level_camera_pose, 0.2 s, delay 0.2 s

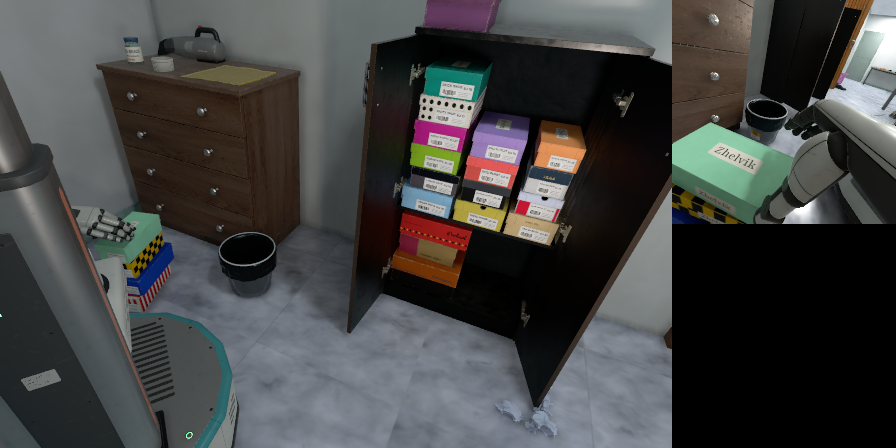R -829 854 1181, 27 88 38, 96 -26 -9, 136, tips 21 -18 174, 30 151 176, 6 151 177, -18 151 172, -40 149 145. Base. Camera 1227, 2 55 83, 100 -4 0
R293714545527588538596474491136t500500500i500500500m500500500r500500500l500500500 B500500500

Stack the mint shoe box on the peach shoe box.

R293716545527588538596474491136l500500499
